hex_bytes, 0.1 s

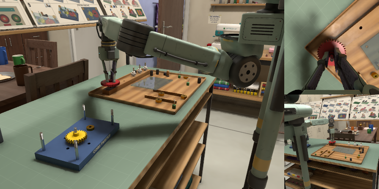R -149 306 1002, 0 100 1, 93 0 38, 15. Base. Camera 384, 0 36 93, 100 0 0

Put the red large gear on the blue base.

7357A7774800800800EEE800800800
